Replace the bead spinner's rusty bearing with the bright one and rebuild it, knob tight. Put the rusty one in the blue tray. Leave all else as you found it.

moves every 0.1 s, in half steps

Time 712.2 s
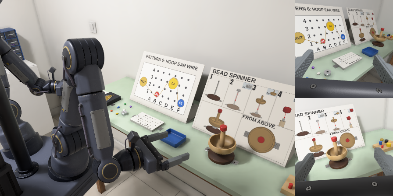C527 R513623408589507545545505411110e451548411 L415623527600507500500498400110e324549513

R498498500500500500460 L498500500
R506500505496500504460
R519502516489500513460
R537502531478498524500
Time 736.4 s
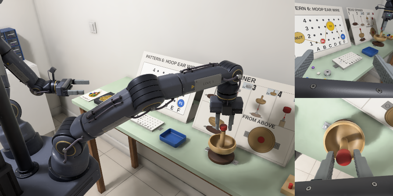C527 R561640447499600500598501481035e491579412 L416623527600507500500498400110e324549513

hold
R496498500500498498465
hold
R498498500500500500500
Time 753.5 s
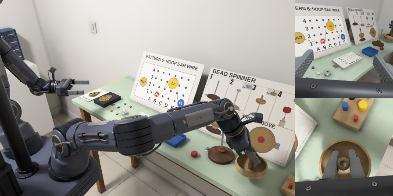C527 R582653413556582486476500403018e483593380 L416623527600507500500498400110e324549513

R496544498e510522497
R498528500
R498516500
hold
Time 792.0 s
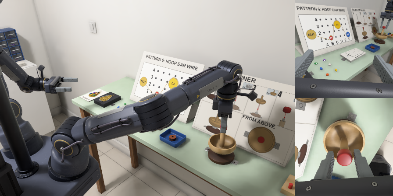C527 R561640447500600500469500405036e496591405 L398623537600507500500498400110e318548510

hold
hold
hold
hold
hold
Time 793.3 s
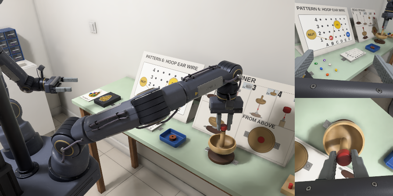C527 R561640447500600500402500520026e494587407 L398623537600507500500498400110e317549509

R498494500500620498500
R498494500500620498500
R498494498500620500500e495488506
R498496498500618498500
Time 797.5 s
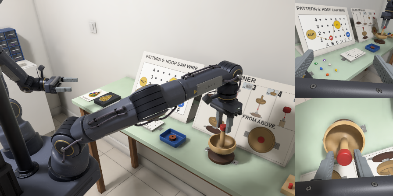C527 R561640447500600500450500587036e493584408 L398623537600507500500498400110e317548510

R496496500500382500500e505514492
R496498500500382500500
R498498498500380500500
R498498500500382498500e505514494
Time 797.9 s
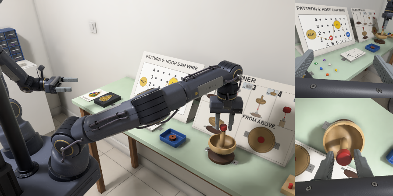C527 R561640447500600500400500505036e494587406 L398623537600507500500498400110e318548510

R498498500500380498500
R498498498500380500500
R498496498500388500500
R496498500500430500500e504510496
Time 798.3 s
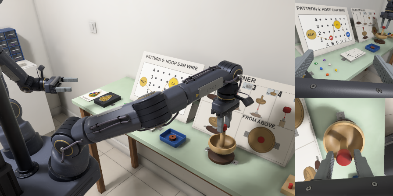C527 R561640447500600500424500435036e495589405 L398623537600507500500498400110e317548510

hold
R498498498500496500500
hold
hold
R498498500500502500464
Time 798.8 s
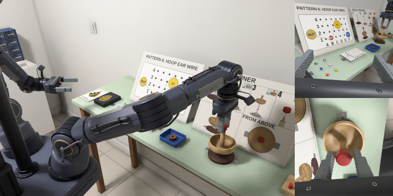C527 R561640447500600500432500427036e496590405 L398623537600507500500498400110e318548510

hold
hold
hold
hold
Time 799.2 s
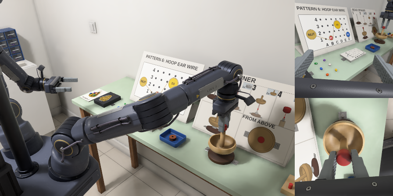C527 R561640447500600500431500427026e496590405 L398623537600507500500498400110e318548510

hold
R498498500500508498500
R496498500500548498500
R496498500500592500500
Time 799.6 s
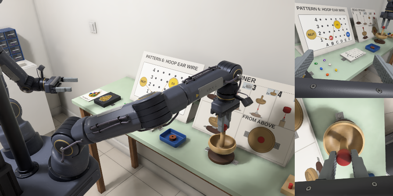C527 R561640447500600500416500446026e495589405 L398623537600507500500498400110e318548510

R496498500500614500500e497490506
R498498500500620500500
R498498500500620500500
R498498502500620498500e496490504
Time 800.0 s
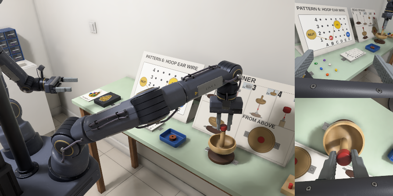C527 R561640447500600500405500531026e494586407 L398623537600507500500498400110e317549510

R498498502500618500500
R498498500502618500500
R498498500500620498500e494488505
R498498500500618498500
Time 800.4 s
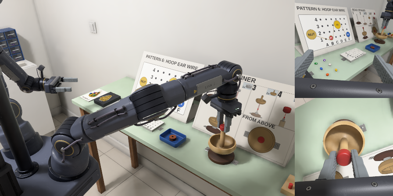C527 R561640447500600500464500593026e493584408 L398623537600507500500498400110e317548510

R498498500502618500500
R498498500500618500500
R498498500500616498500e497490508
R498498500500620498500
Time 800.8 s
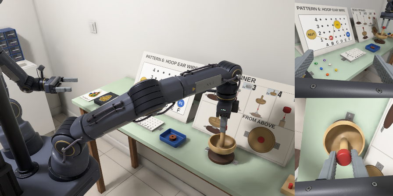C527 R561640447500600500540500592026e492581410 L398623537600507500500498400110e317549510

R498498500500618500500
R498498500502622500500e497490508
R498498500500618498500
R498498500500620498500
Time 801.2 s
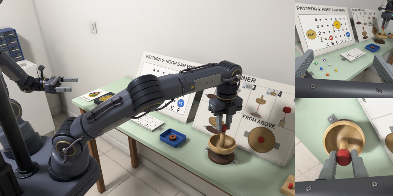C527 R561640447500600499599500517026e491579412 L398623537600507500500498400110e317549509

R498498500502618500500e497492506
R498498500502620500500
R498498500500620498500
R498498500500610498500
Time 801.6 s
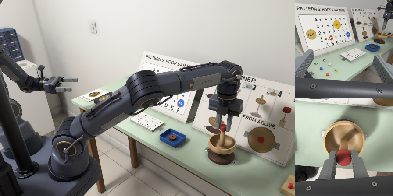C527 R561640447500600500575500434026e490577415 L398623537600507500500498400110e317548510

R498498500500570498500e496496502
R498498500500526498500
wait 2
R496498500500498500510
R496498500500498500509
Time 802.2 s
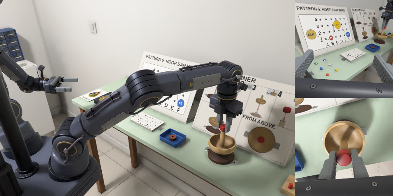C527 R561640447500600500560500420026e490576415 L398623537600507500500498400110e317549509

hold
hold
hold
R498496498
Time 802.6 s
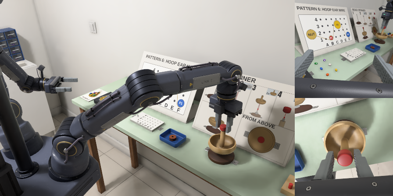C527 R561640447500600500560500420036e490576415 L398623537600507500500498400110e317549509

R498496496500492498500
R498496498500450498500
R498498498500406500500
R498500500498388500500e507514489
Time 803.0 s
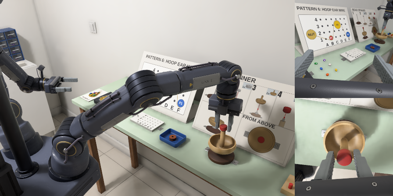C527 R561640447500600500590500456035e490576414 L398623537600507500500498400110e317549509

R498498498498382500500
R498498498500380500500
R498498500500382500500
R498498500500382500500e507514487
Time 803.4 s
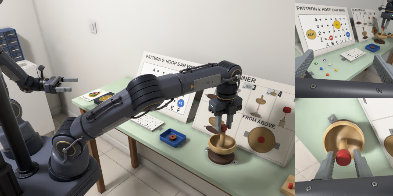C527 R561640447501600500595499531035e491579412 L398623537600507500500498400110e317549509

R498498498500380500500
R498498498500382500500
R496498500498382500500e507514491
R496498500498380500500
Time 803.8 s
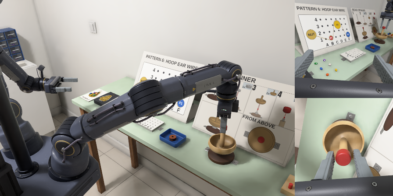C527 R561640447500600500535500594035e492581409 L398623537600507500500498400110e317548510

R498498498500384500500
R498498498500382500500e505514492
R498498498500382500500
R498498500500380500500
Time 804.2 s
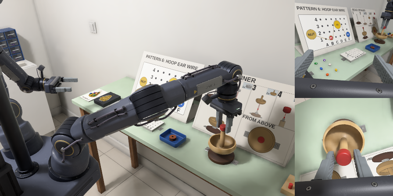C527 R561640447500600500441500581035e493584408 L398623537600507500500498400110e317548510

R498496500500382500500e505514494
R498498498498380500500
R498498498498380500500
R496496500500378500500e503514492
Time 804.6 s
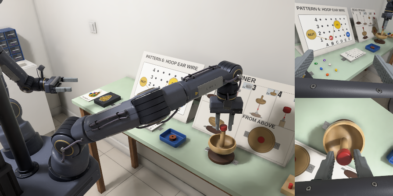C527 R561640447500600500400500505035e494587407 L398623537600507500500498400110e317548510

R496496500500380500500
R498500498500382500500
R498498500500392500500e503514494
R498498500500432500500
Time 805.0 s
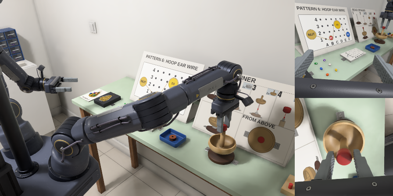C527 R561640447500600500428500430035e496590405 L398623537600507500500498400110e318548510

hold
R498498498500496498500
hold
hold
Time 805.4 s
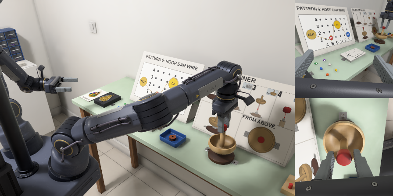C527 R561640447501600500432500427035e496590405 L398623537600507500500498400110e318548510

R496498500500500500465
hold
hold
hold
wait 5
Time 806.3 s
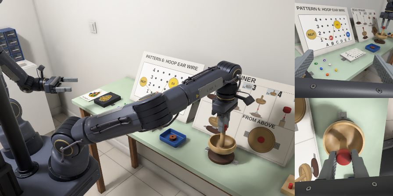C527 R561640447500600499432500427027e496590405 L398623537600507500500498400110e318548510

hold
R498498500500508500500
R498498500502550500500
R498498498502594502500
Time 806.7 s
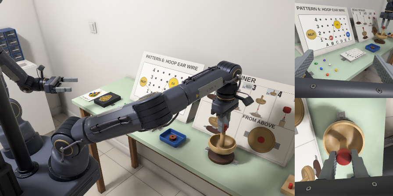C527 R561640447500600500421500439026e495589405 L398623537600507500500498400110e318548510

R498498498502614502500e496492504
R498498498500620500500
R498498498500620500500e499492506
R498498498500620500500
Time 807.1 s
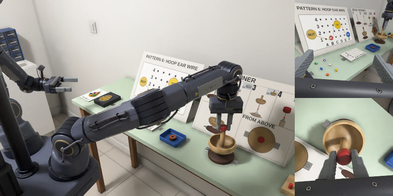C527 R561640447500600500402500520026e494587406 L398623537600507500500498400110e317549510

R498498498500620500500
R496498498500622502500e497488506
R496498498500620502500
R496498498500620502500
